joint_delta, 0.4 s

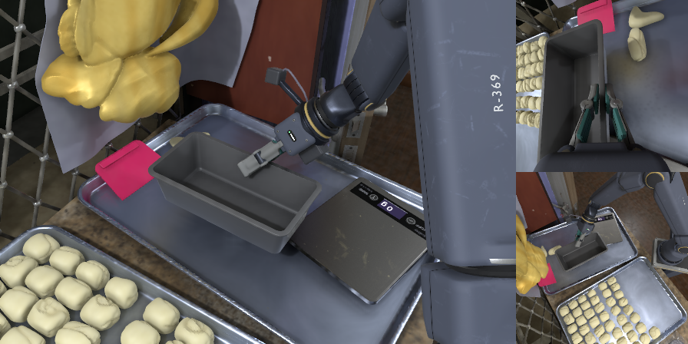R joints 9 40 -7 106 70 50 76, 585 31 102, 31 60 -74, 62 -71 -33, 9. Camera 29 221 600, 71 -26 -66, -30 -95 5

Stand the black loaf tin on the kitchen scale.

R580471451569509537429492
